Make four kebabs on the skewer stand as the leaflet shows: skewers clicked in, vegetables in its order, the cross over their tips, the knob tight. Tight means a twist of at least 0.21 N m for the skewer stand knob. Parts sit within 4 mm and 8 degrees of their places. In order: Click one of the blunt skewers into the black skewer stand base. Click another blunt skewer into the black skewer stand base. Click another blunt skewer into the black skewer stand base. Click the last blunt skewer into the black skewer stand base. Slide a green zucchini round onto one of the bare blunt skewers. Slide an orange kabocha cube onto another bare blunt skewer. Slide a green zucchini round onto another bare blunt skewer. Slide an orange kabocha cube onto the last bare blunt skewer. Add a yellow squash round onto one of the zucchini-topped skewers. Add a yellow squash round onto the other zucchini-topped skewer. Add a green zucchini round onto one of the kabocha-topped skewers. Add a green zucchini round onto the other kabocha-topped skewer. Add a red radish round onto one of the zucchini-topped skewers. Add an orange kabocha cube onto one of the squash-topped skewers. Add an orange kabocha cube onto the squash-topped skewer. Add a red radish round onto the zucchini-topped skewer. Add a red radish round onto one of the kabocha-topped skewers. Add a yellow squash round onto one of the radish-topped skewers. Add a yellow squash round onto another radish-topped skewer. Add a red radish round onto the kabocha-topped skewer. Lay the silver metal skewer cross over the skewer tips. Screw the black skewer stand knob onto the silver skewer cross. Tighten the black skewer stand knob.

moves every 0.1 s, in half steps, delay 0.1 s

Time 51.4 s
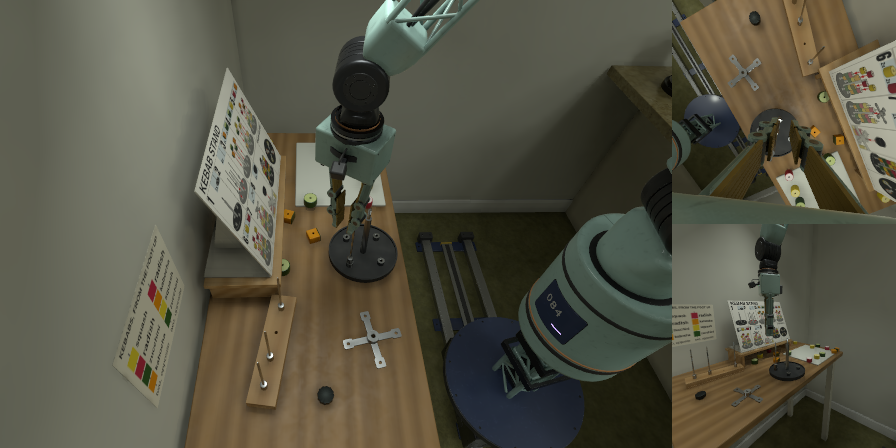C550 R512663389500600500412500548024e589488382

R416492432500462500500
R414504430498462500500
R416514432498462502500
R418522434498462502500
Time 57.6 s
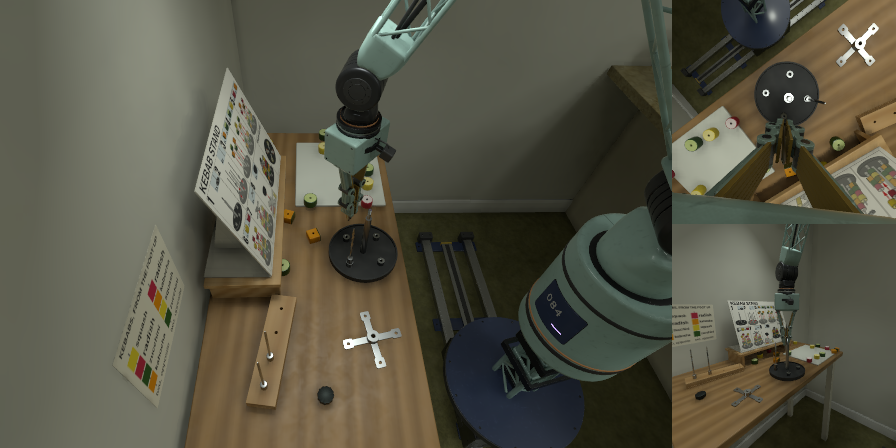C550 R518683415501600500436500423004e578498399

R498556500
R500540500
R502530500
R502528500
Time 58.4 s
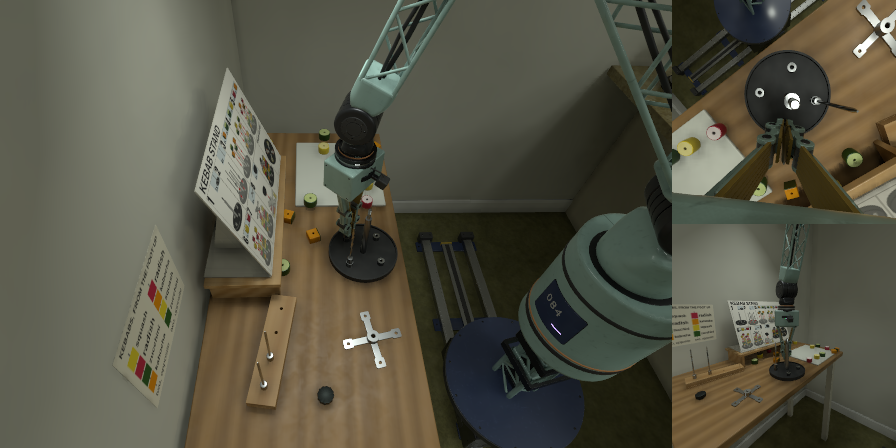C550 R518701415500600500436500423004e565509402

R500522500
hold
hold
R500512500
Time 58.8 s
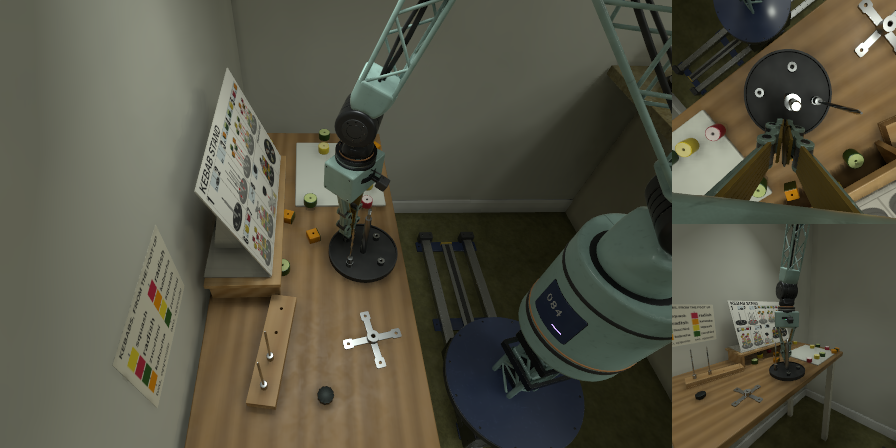C550 R518701415500600500436500423004e565510402

R500506500
R500500500
R500496500
R500494500
hold
hold
R500494500500500500518
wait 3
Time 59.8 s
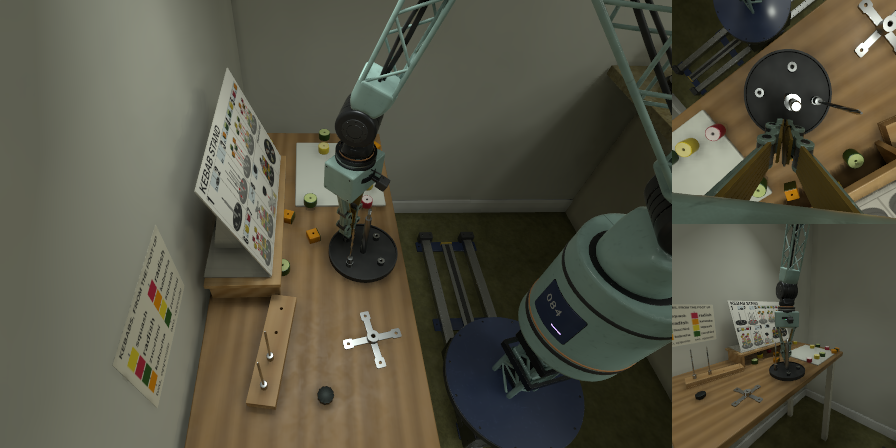C550 R518701415500600500436500423005e565509402

hold
hold
hold
hold
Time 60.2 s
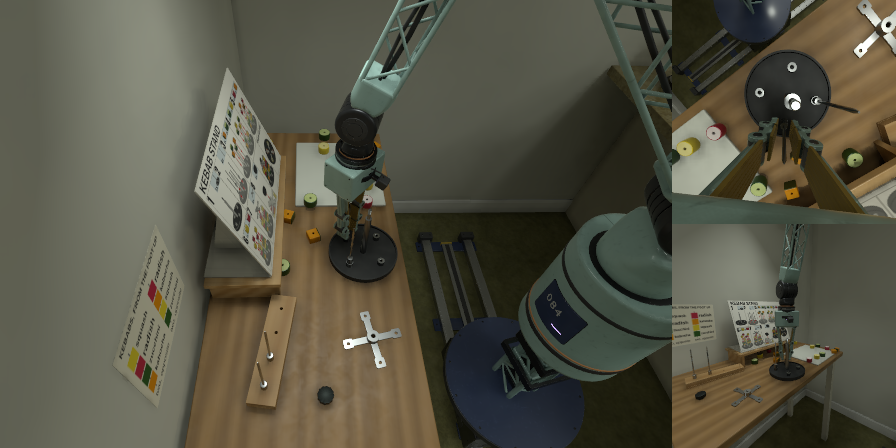C550 R518701415500600500436500423024e565509402

R500488500
R500470500
R500446500
R500428500
R500410500
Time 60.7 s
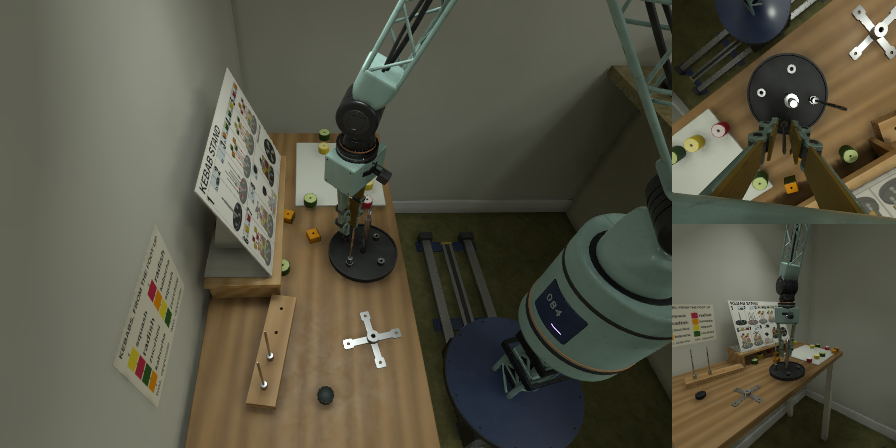C550 R518696415500600500436500423024e570505401

R500404498
R498414496
R494428488
R483442468
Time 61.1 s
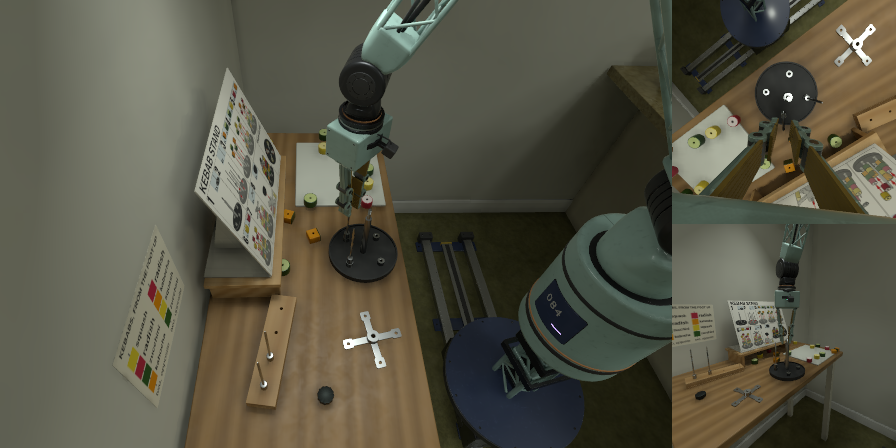C550 R518678415499600500436499423024e583494397

R473452447
R464462427500502498500
R456468417
R454474409
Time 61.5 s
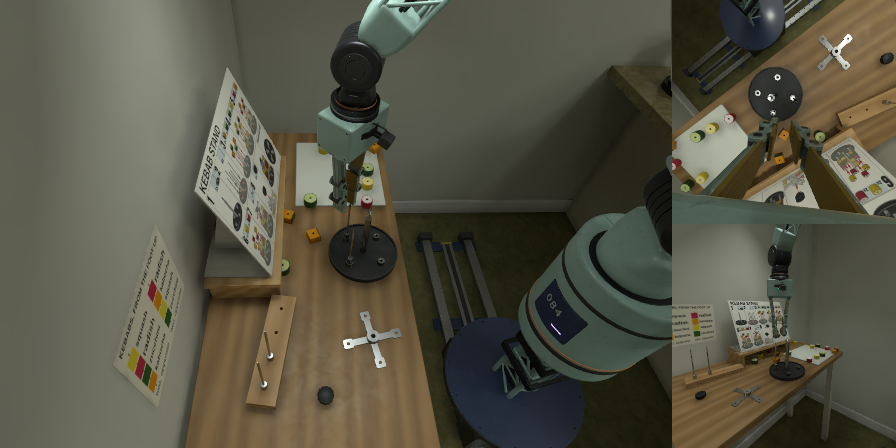C550 R513664405499600501436500423024e588490389

R454480407
R454484407498502500500
R454488407
R452492407
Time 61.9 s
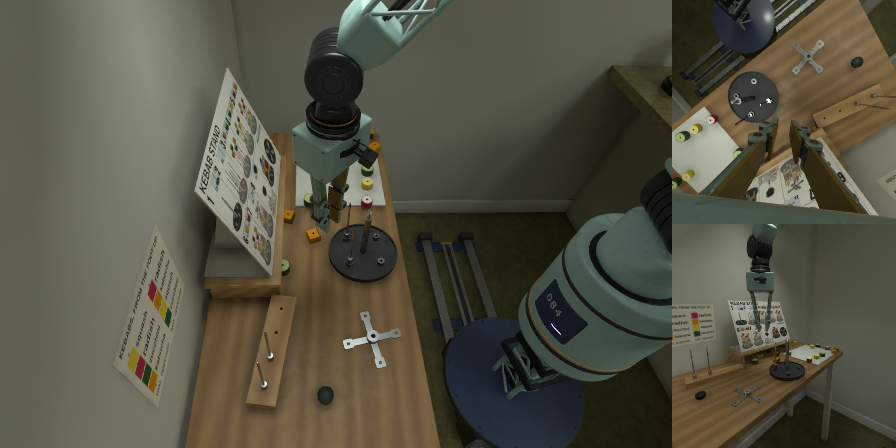C550 R504660388500600501435501424024e585490378

R454496405
R452500405496502500500
R452504405
R452508405496502502500
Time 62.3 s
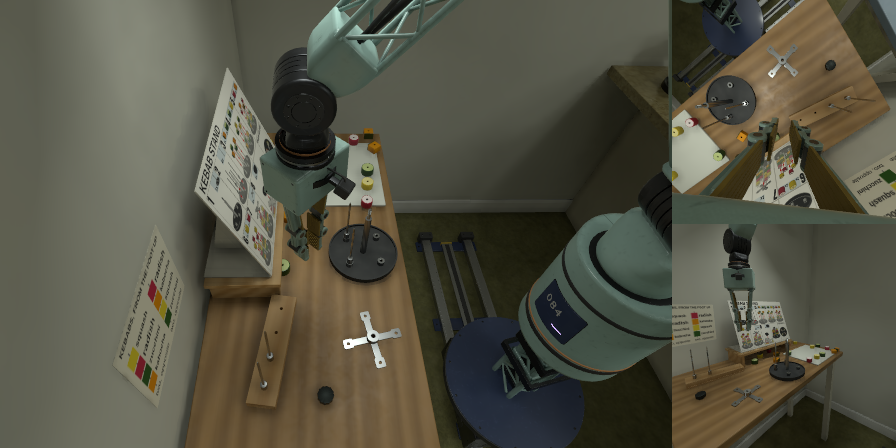C550 R493658366501600502434502425024e580494368

R454514405
R454522407
R456530411
R460538423
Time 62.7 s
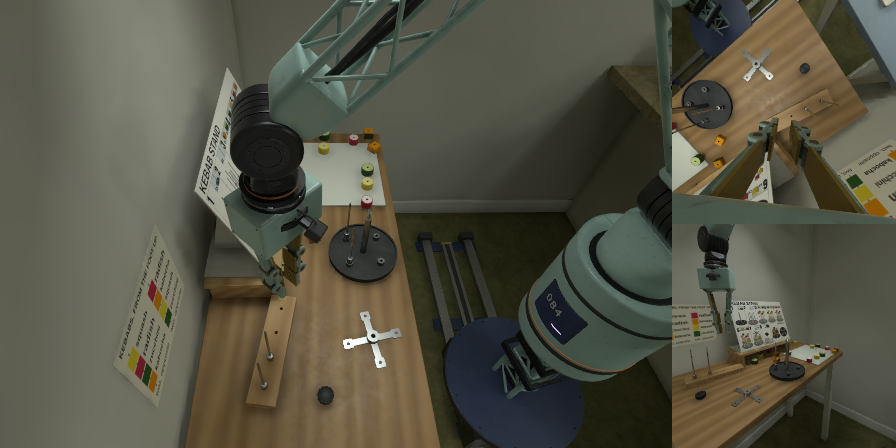C550 R484660346501600502433502425024e572500358

R467542439496502502500
R477536461
R487528478
R496514492
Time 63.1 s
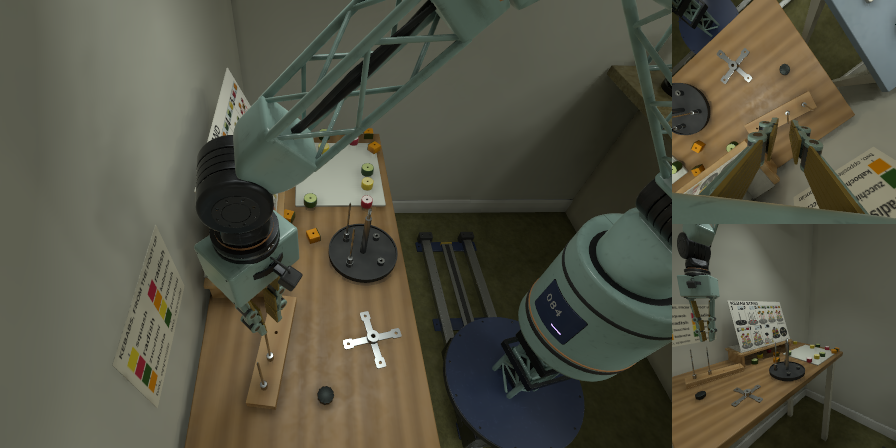C550 R477667333502600501433502426024e564508350

hold
hold
hold
R500514500
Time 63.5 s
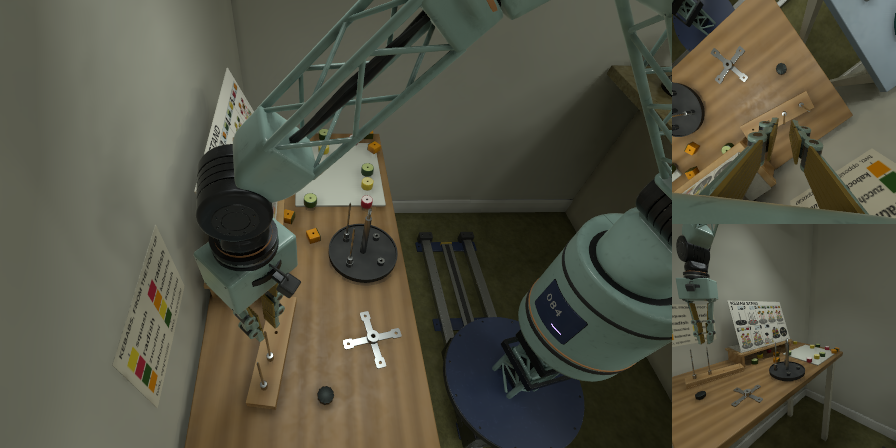C550 R476670331501600500433501426024e564509350

R500532500
R500556500
R500572500
R500586500
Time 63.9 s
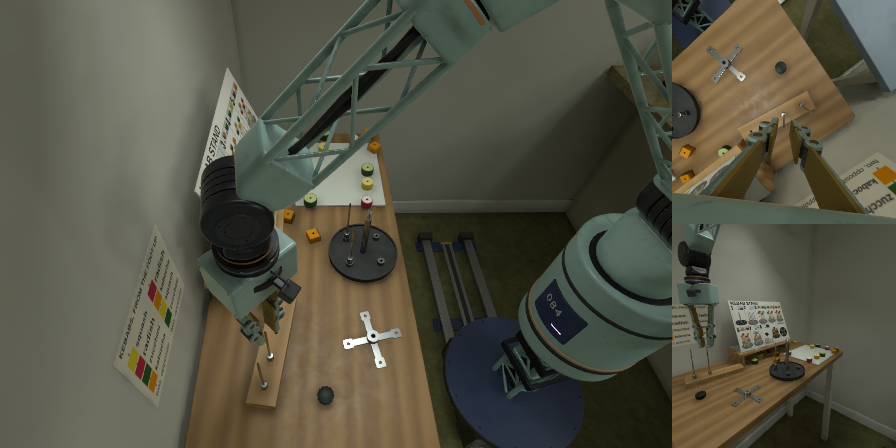C550 R476674331501600500433500426024e561512349

R500590500500500502500
R500582500
R500570500
R500552500
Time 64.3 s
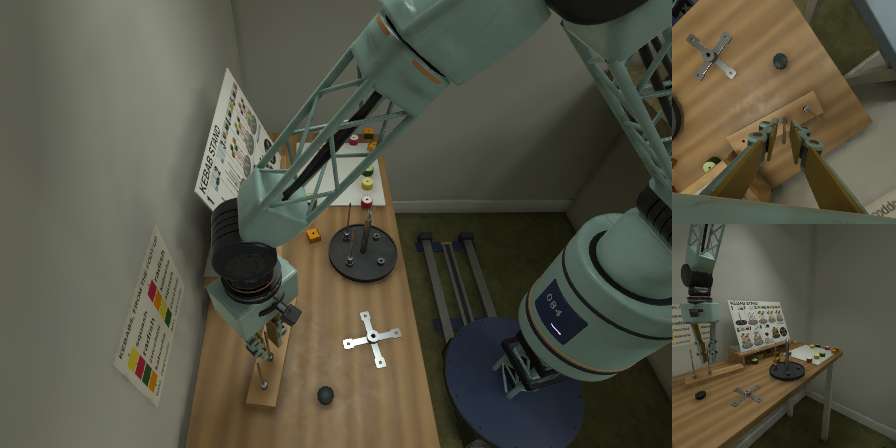C550 R476694331501600500433501426024e552521347

R502534500
R500516500
hold
hold
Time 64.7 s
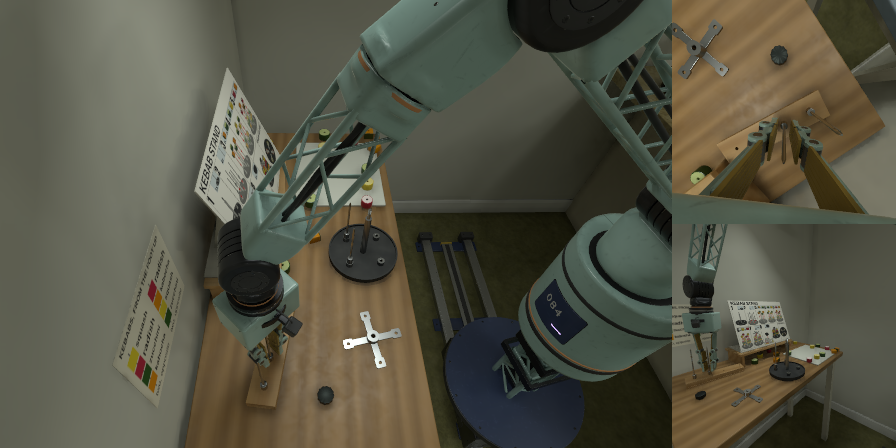C550 R476702331500600500433500426024e548526346

R500500500500500500476
hold
hold
hold
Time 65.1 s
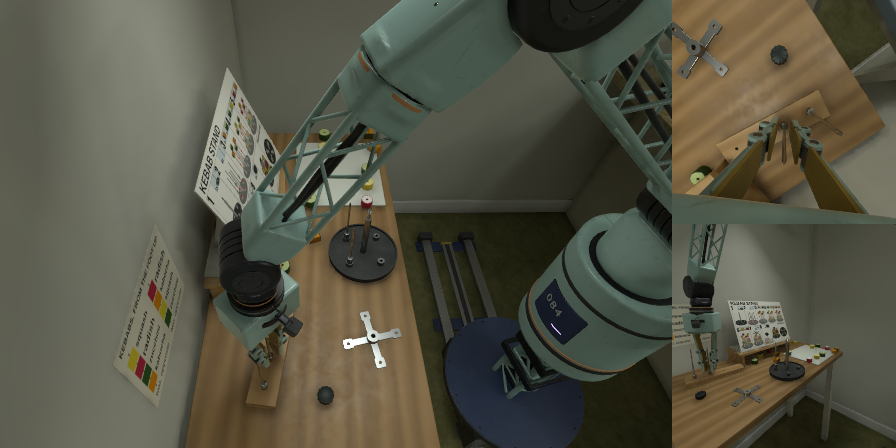C550 R476702331500600500433500426024e548526346

hold
hold
hold
hold
R500486500
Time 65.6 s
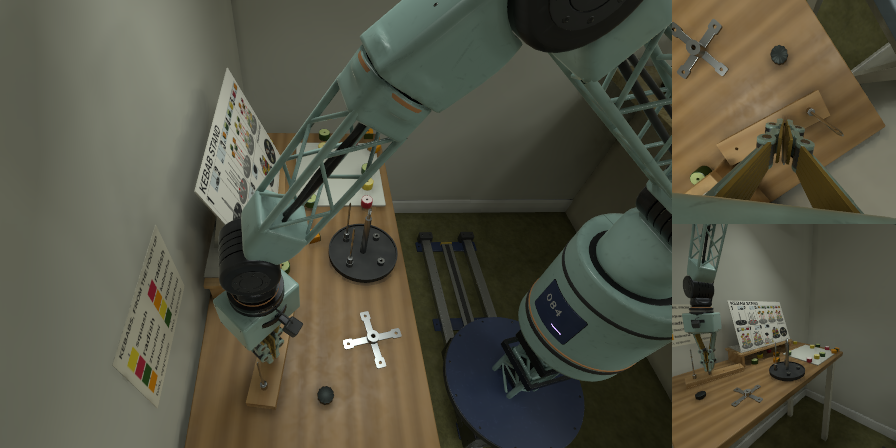C550 R476702331500600500433500426003e548526346

R500470500
R504452504
R510444510
R529440527
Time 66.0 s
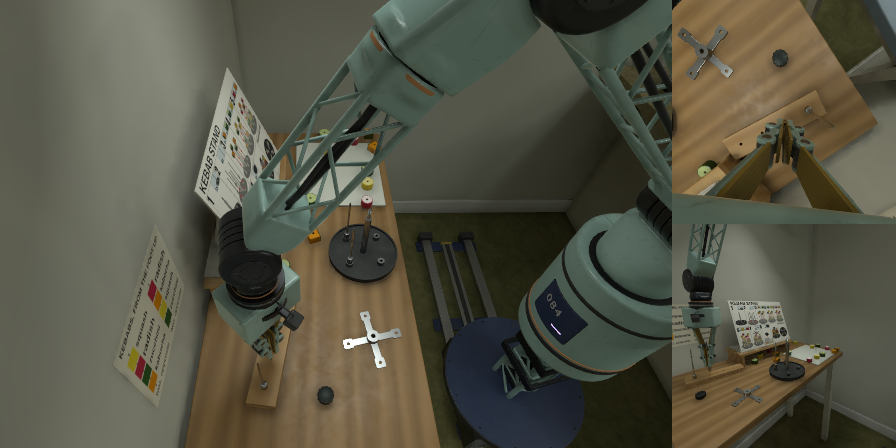C550 R477695332500600500433500426003e551522347

R543438545
R557442559500498498500
R561448563
R566454566
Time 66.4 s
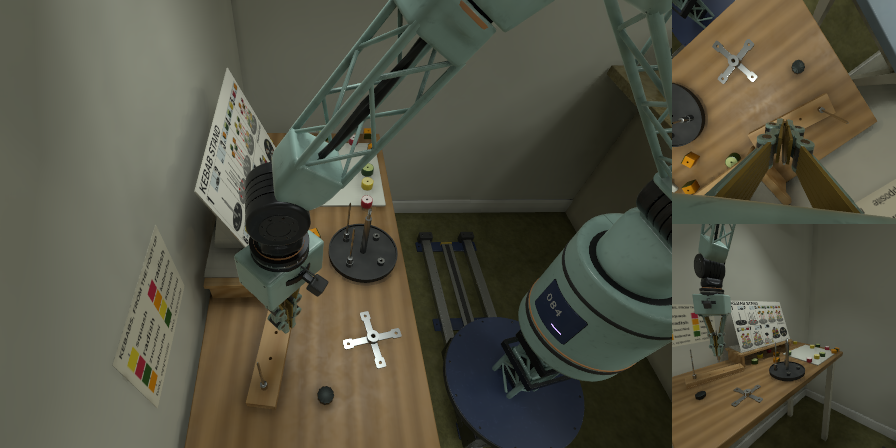C550 R486683342498600499434498425003e562510353

R568458568
R568462568502498496500
R568464570
R570468572
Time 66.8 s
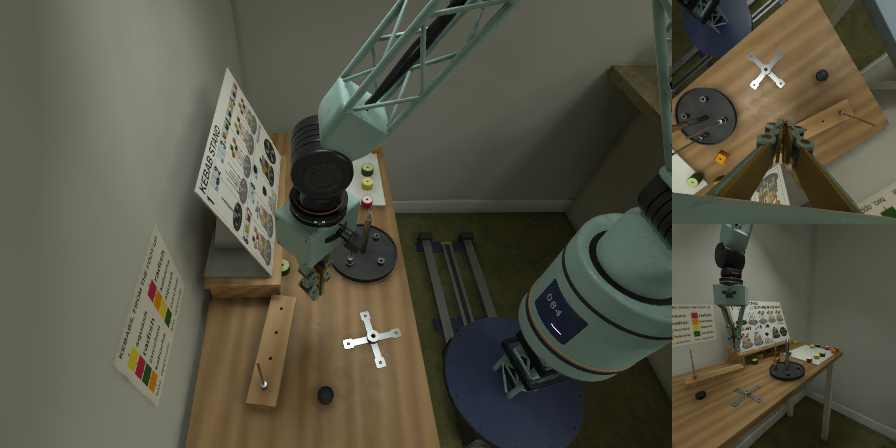C550 R500674356498600499434498425003e574499362

R572472572502498496500
R570476572
R570478572
R572484574
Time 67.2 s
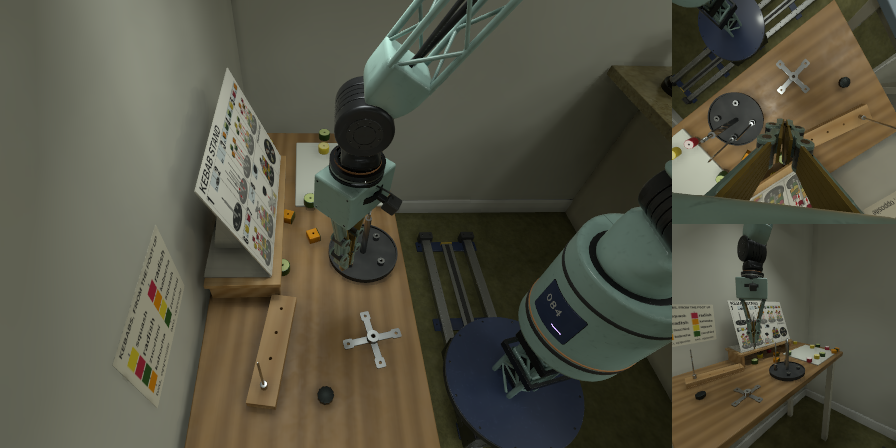C550 R515668371498600499435498424003e586490371

R574492574504498496500
R572500574
R570508572
R563520563
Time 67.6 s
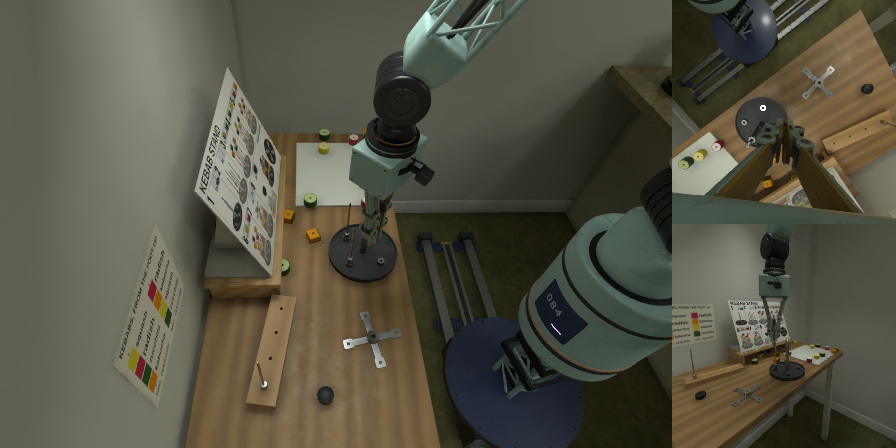C550 R530667387499600499436498424003e596484380

R551530551502498496500
R533530533
R518524520
R508514508
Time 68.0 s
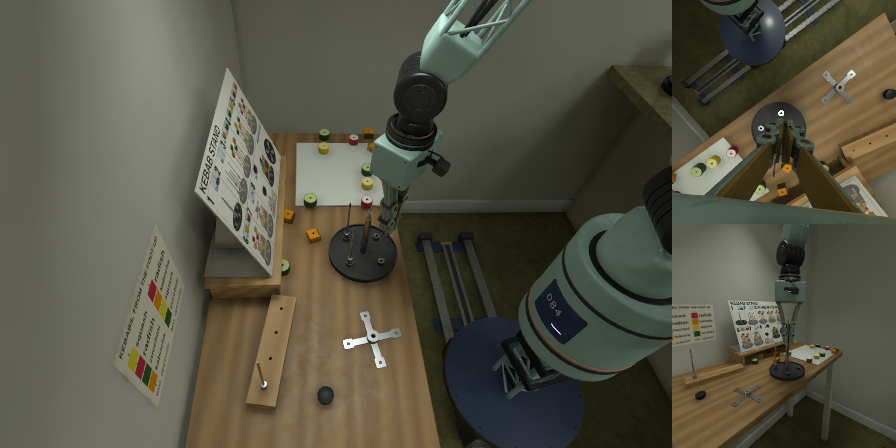C550 R540672396500600499436499423003e597484386

hold
hold
hold
R500512500
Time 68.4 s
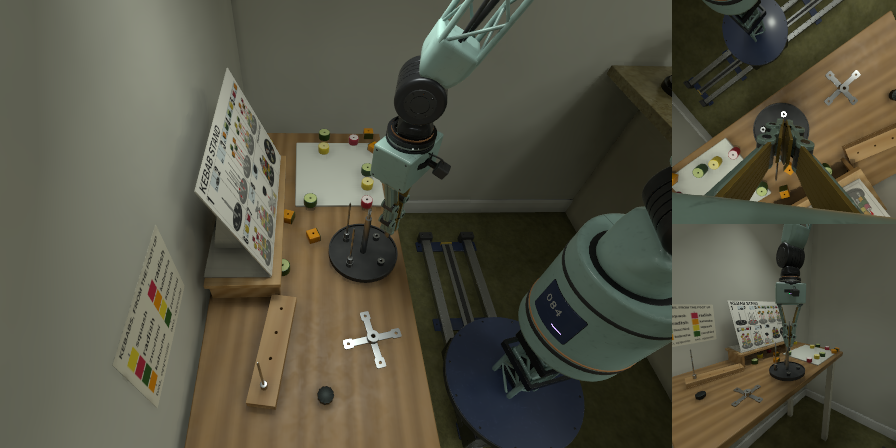C550 R540673397500600500436500423003e595485387

R500528500
R498548500
R500562500
R500570500
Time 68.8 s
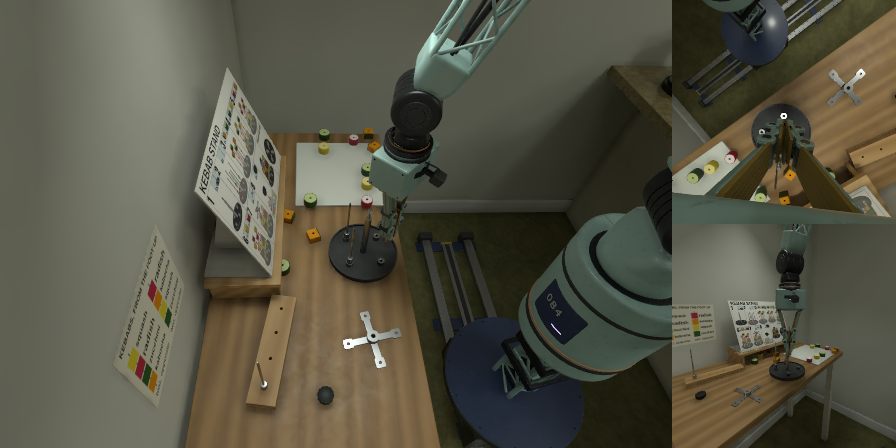C550 R540681397501600500436500423003e590488388

R500570500
R500556500
R500542500
R502530500
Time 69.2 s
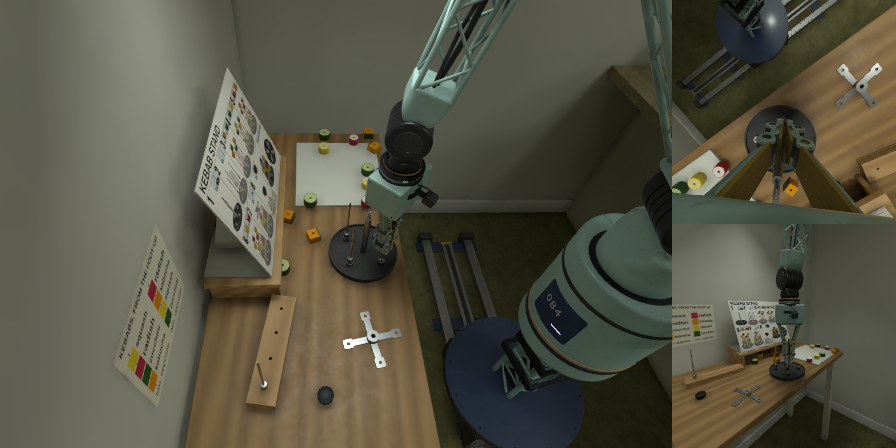C550 R540693397501600500436500423003e577497390

R502528500
R500528500
R500526500
R500526500
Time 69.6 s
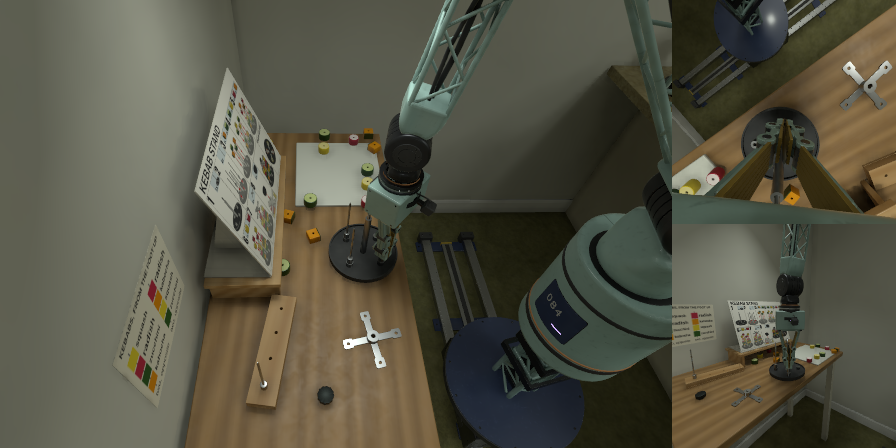C550 R540700397500600500436500423003e571501391

R500522500
hold
hold
R500512500500500500500
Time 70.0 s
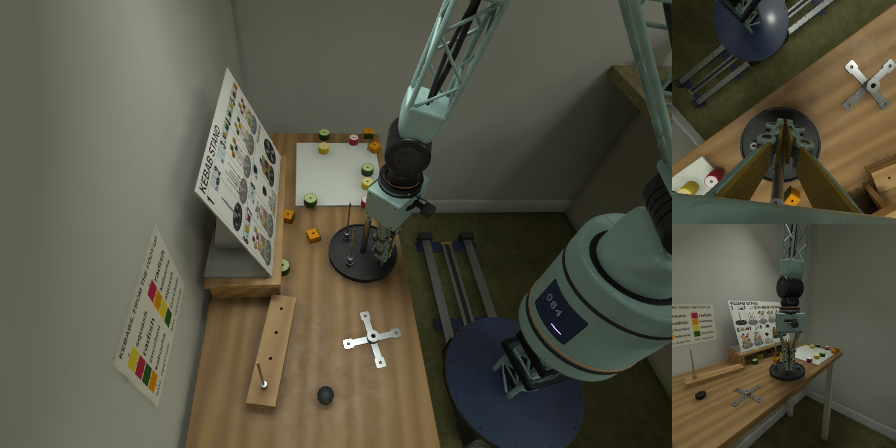C550 R540702397500600500436500423003e570503391

R500506500
R500500500
R500496500
R500494500
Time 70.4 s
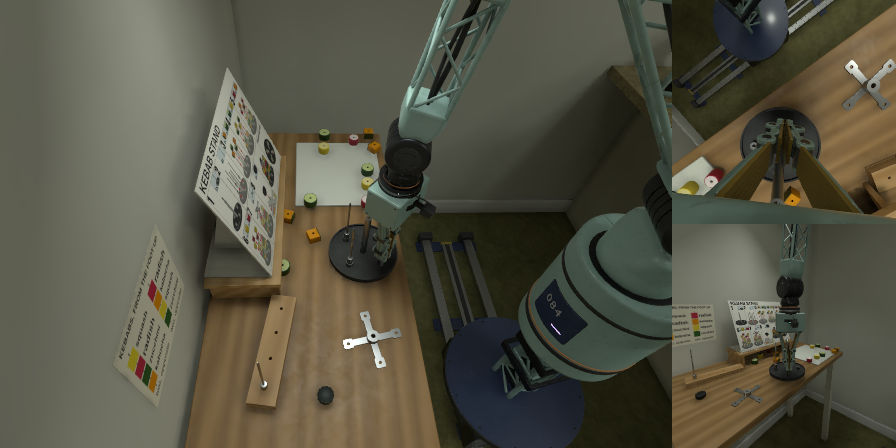C550 R540702397500600500436500423003e570503391

hold
hold
R500494500500500500518
hold
hold
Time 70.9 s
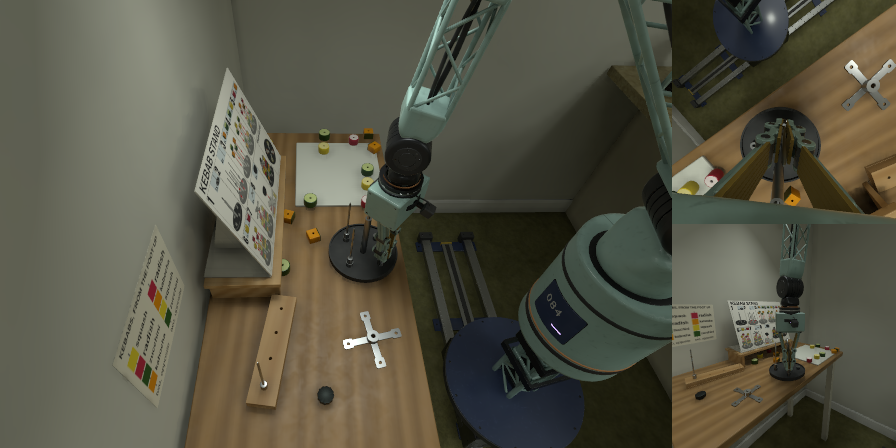C550 R540701397500600500436500423013e570503391

hold
hold
hold
R500486500
R500466500
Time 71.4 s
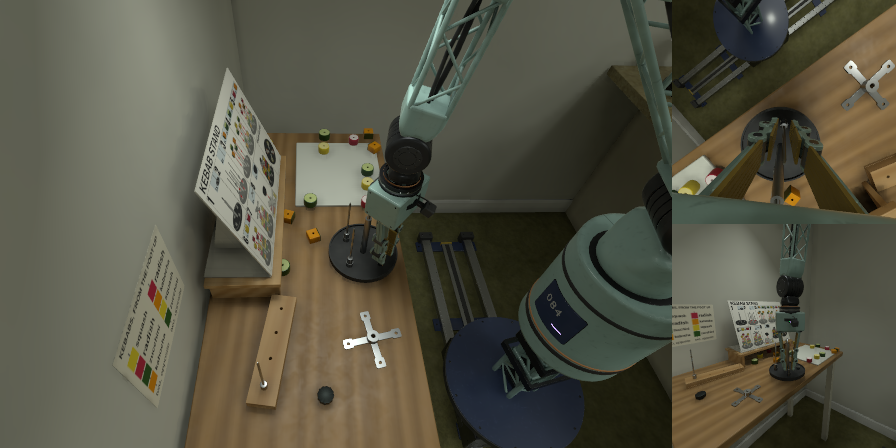C550 R540701397500600500436500423024e570502391

R500438500
R498420500
R500404500
R500400498
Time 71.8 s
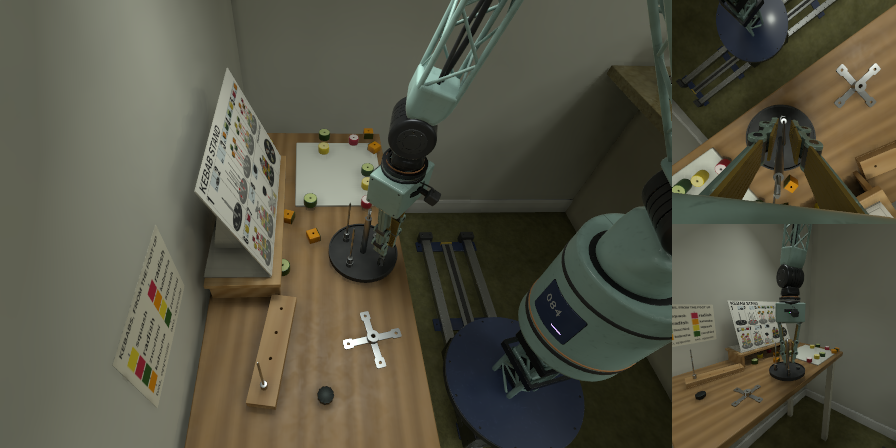C550 R540689397500600500436500423024e581494389

R494412492500508498500
R486430480500516498500
R467444459500524498500
R451452439498532498500
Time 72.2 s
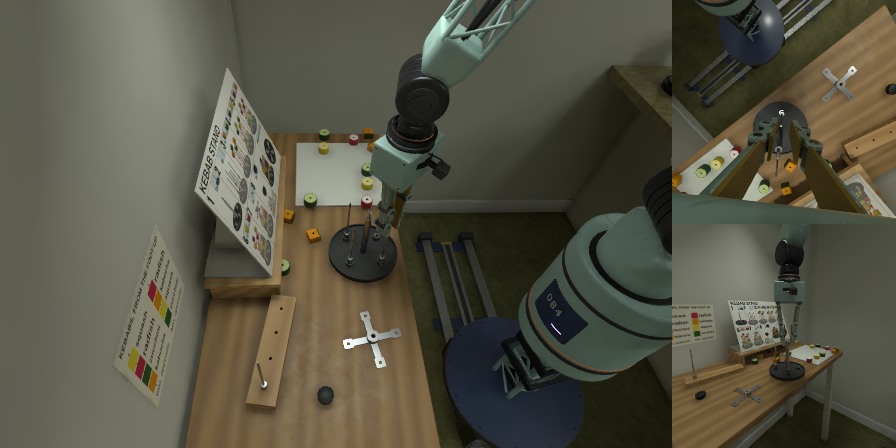C550 R539670395499600500432500427024e598483385

R436460425498536498500
R432468420498538498500
R430476414498538500500
R428480412498538502500
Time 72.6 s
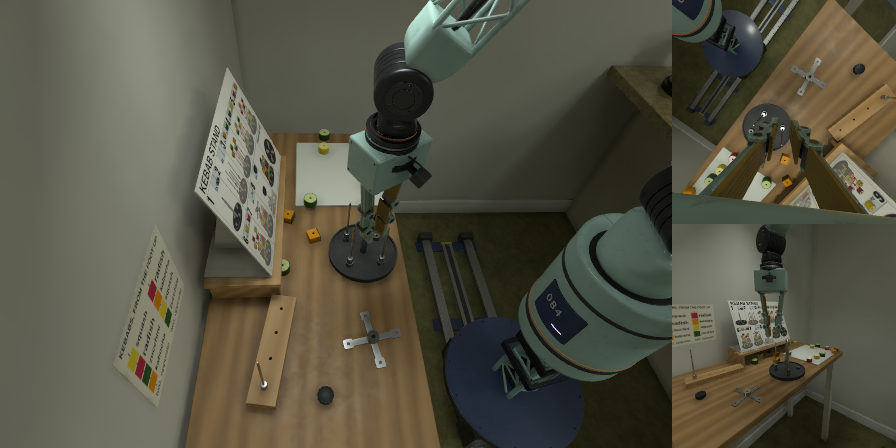C550 R527661381501600501416501446024e598483376

R428486414498538502500
R428490412496540502500
R428494412496540502500
R428496412496538502500
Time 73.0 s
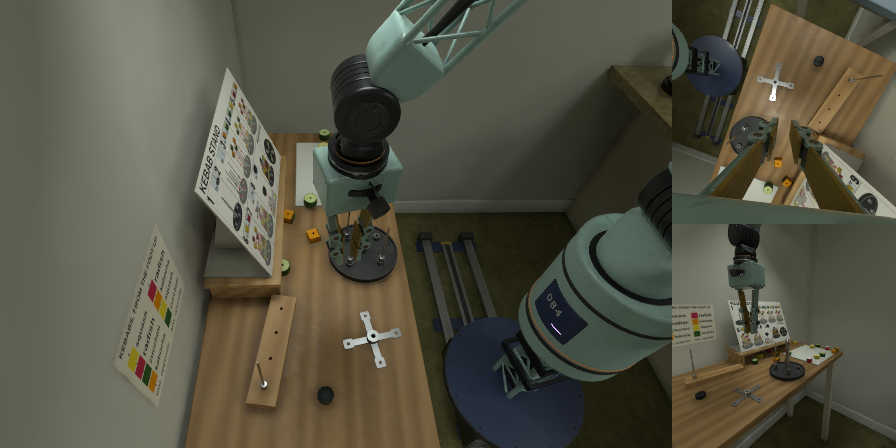C550 R512657362501600502404501472024e592486367

R428502410496538502500
R428508412496540502500
R428512412498540504500
R428516414498538504500
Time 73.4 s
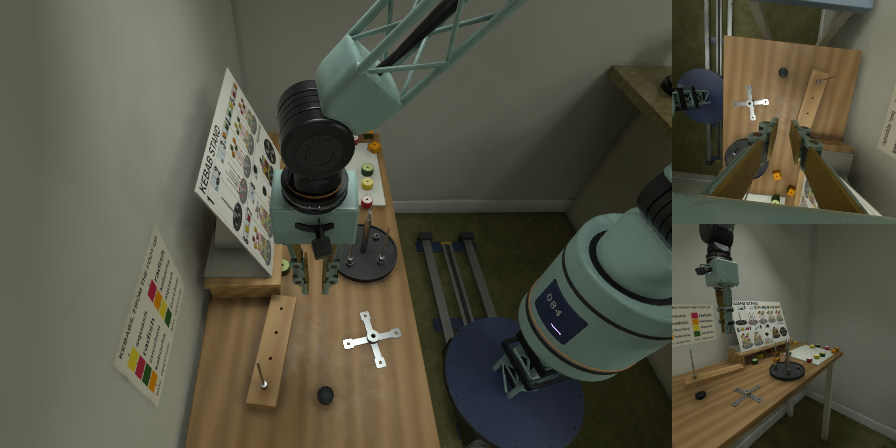C550 R497657344501600501400501501024e582493357

R430524414496538504500
R432532418496538502500
R438542425498534502500
R451546437498530504500
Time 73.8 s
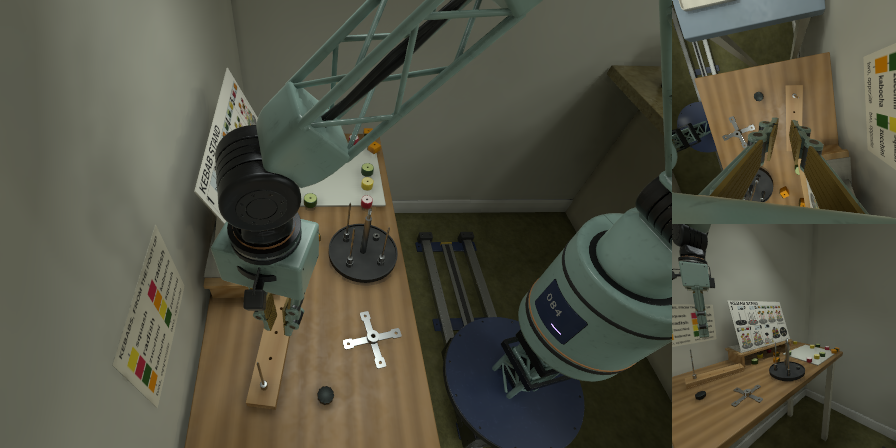C550 R483661326501600501404501529024e571503347

R467540459496524506500
R481532476496514504500
R492518490496506504500
hold
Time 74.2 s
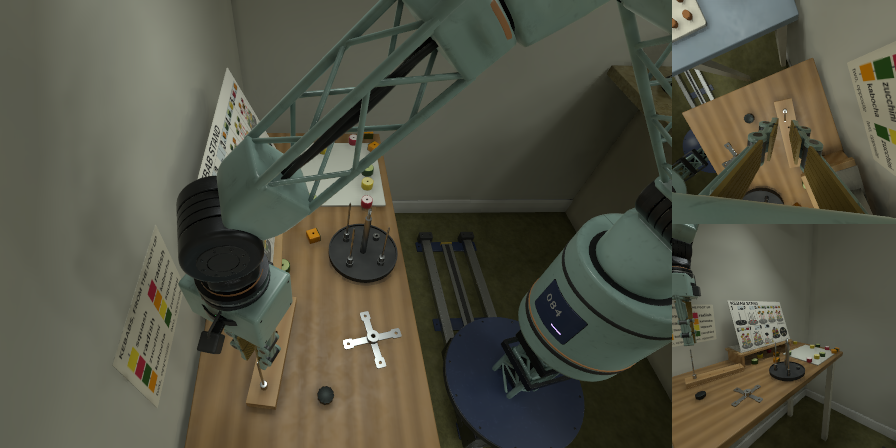C550 R475669317501600501411501545024e563511341

hold
hold
R500514500500500500500
R500530500
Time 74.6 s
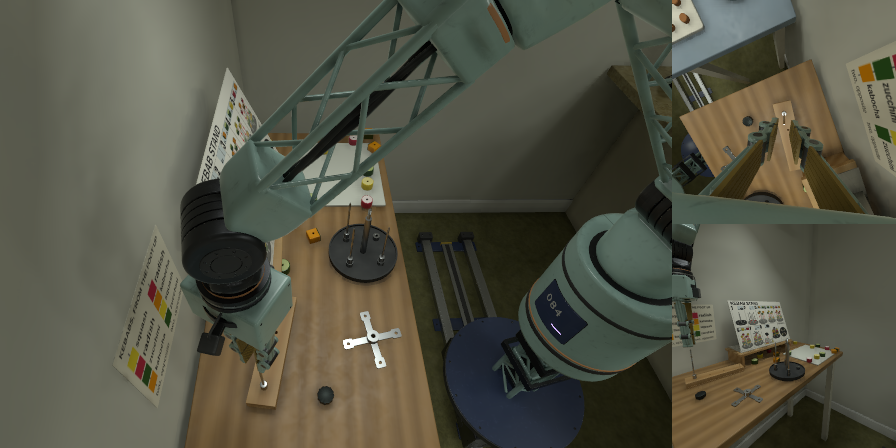C550 R475670316500600500411500546024e563511342

R500554498
R500572498
R498584500
R500592500
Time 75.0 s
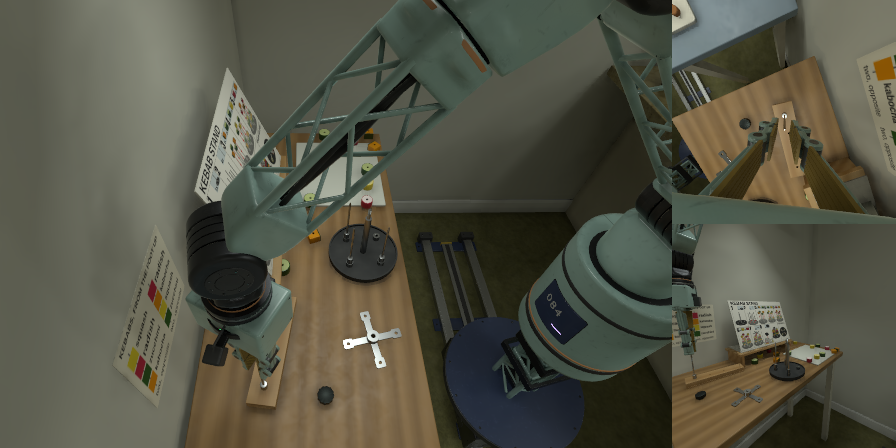C550 R475680316500600500411500546024e558516340

R500584500
R500570500
R500552500
R502534500
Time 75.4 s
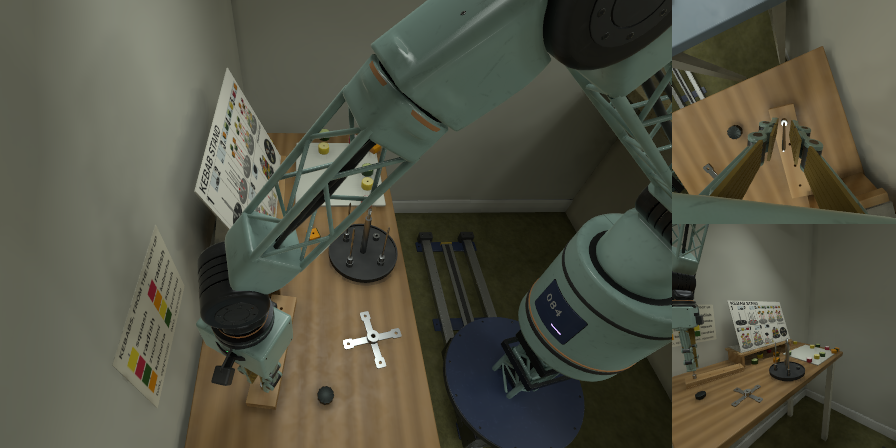C550 R475698316501600500411501546024e550526338

R502516500
hold
hold
R498498500500500500476
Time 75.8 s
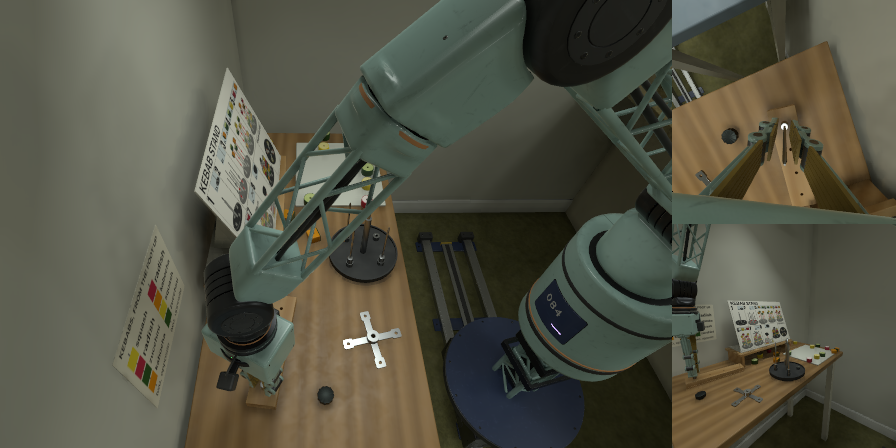C550 R475703316500600500411500546024e548528337

hold
hold
hold
hold
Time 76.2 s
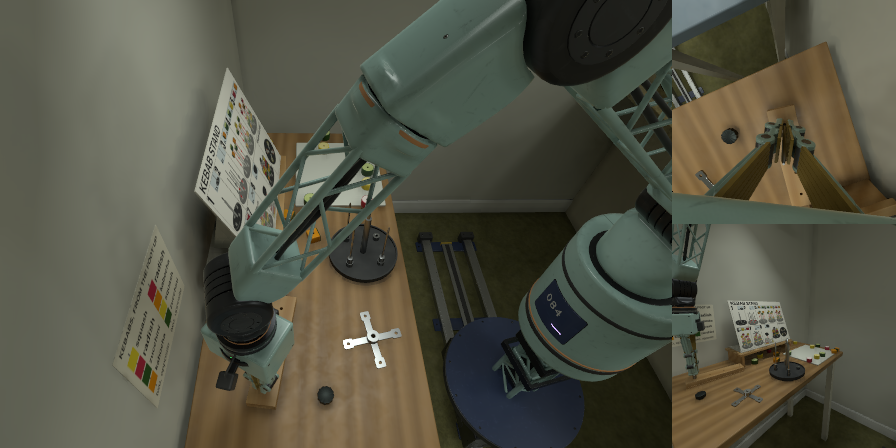C550 R475702316500600500411500546004e548528337

hold
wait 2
R500486500
R500470500
R494452506
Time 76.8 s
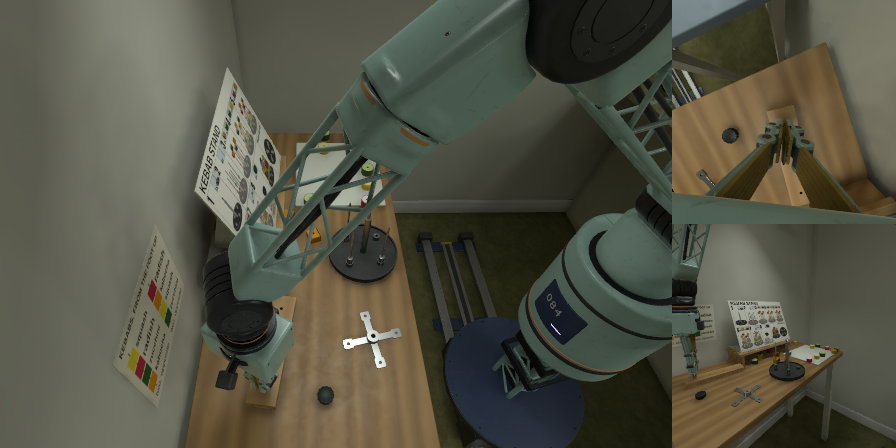C550 R474702316500600500411500546003e549528337

R486444514500502500500
R481430530
R481420546500504498500
R485420562500506498500
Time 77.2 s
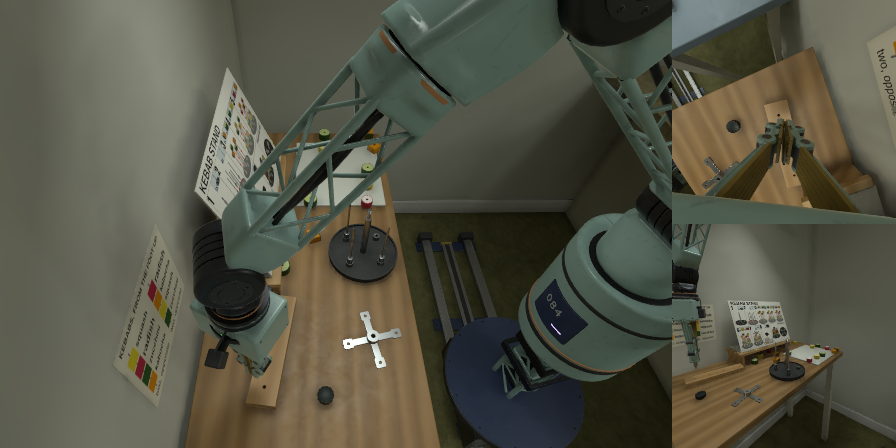C550 R472689319499600500411500546003e553521341

R494424572
R508432578502504500500
R518438584502504500500
R524444587502504500500
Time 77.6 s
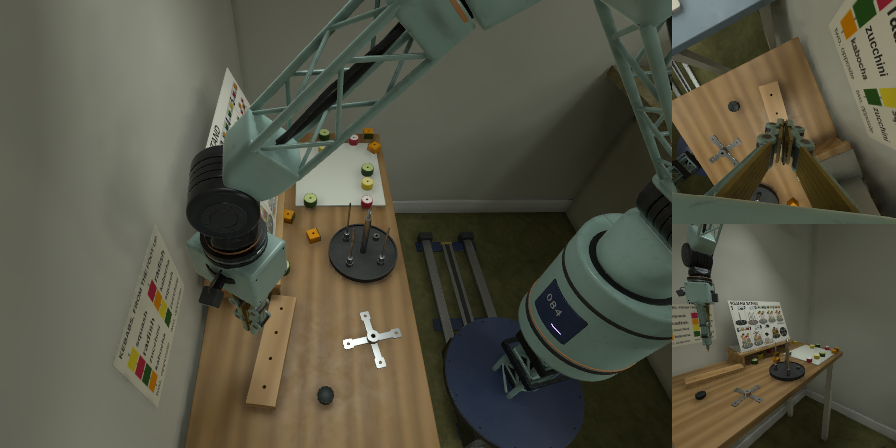C550 R471672336499600499413500550003e560512351

R532450589502504498500
R538456587502504496500
R542462589504506496500
R546468591
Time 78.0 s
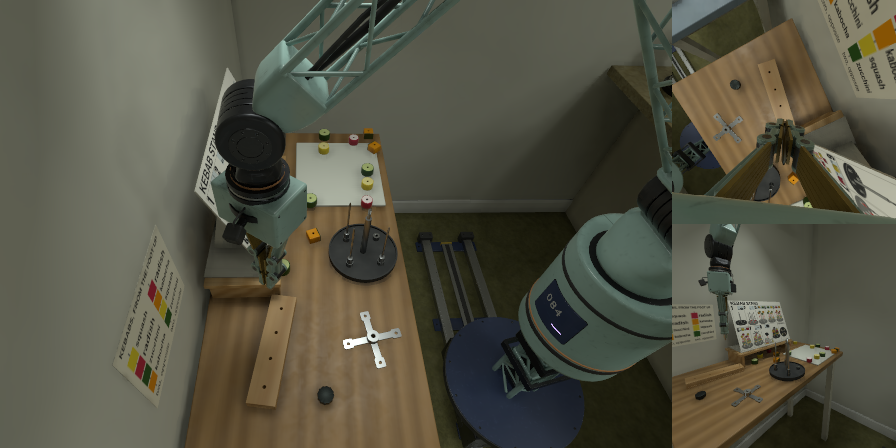C550 R478661355499600499415500552003e569502362

R550474589502504498500
R554478589502504498500
R556482589502506498500
R560486589
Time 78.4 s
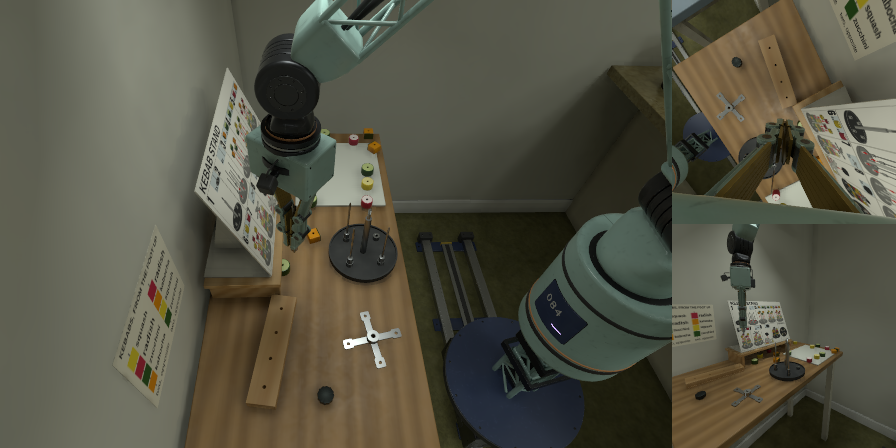C550 R489656374498600499417499555003e578495372

R562490587504504496500
R566496584504504496500
R568502580504504496500
R572510578502504496500
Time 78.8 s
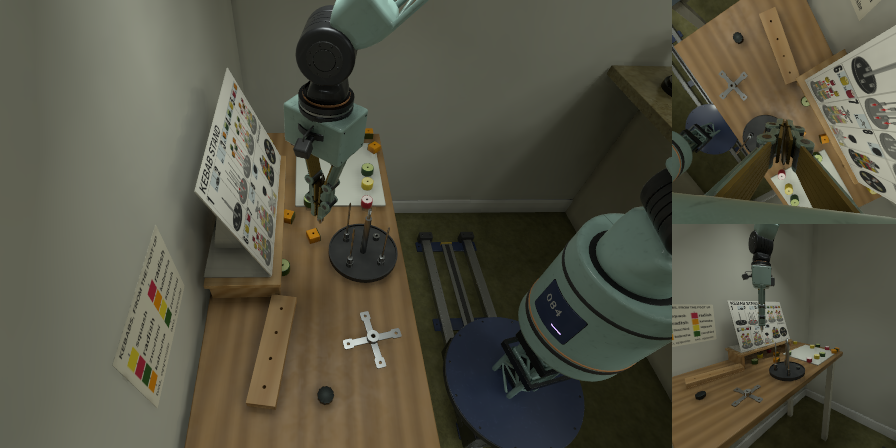C550 R500654390499600499418500557003e588489382

R574516576502506498500
R578524570
R580530564504504498500
R579540556504504496500
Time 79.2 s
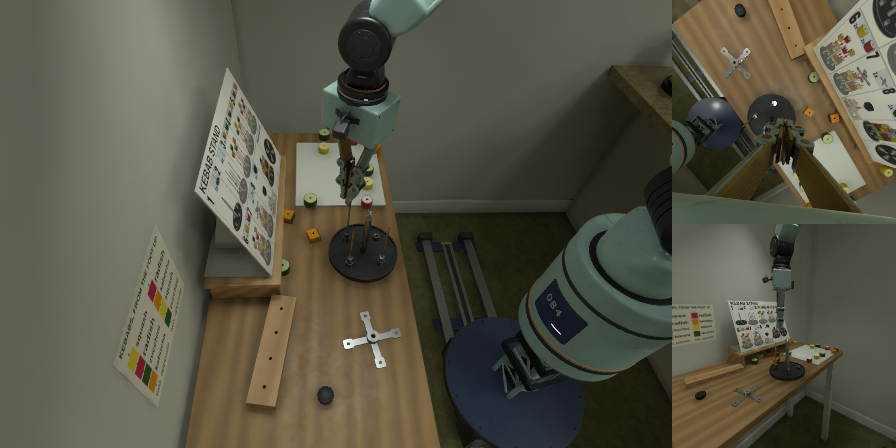C550 R518658408498600498420500560003e595486390

R579550546504504496500
R571554530502504498500
R560552517502504498500
R542542509
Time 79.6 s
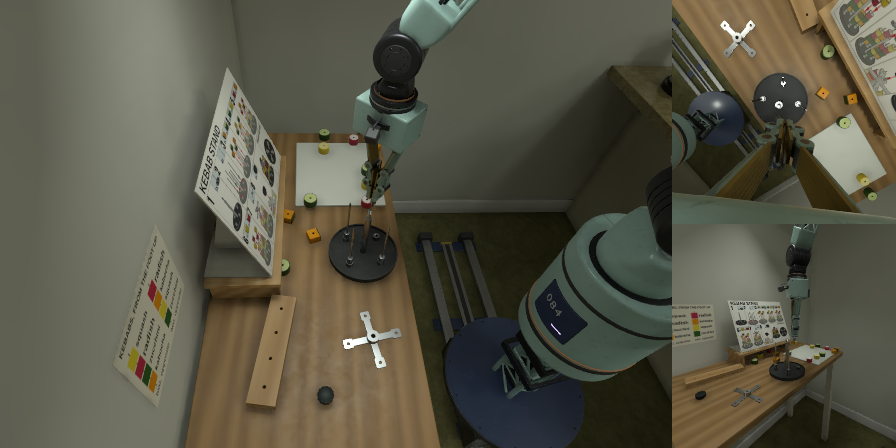C550 R533668417499600499422500563003e597485397

R524528503
R512514500
R504504498502502498500
hold
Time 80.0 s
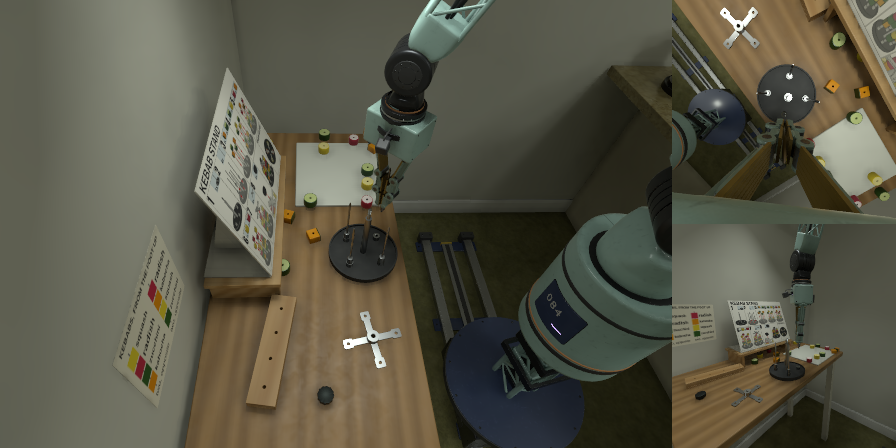C550 R538673417499600500423500563003e595487399

hold
R500512500
R500526500
R500548502
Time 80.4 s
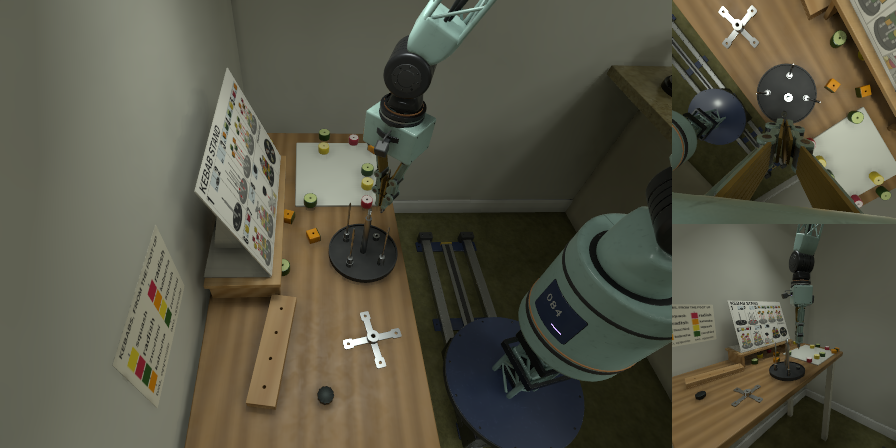C550 R538675417500600500423500564003e594487398

R500562502
R500572500
R500568498
R502554500
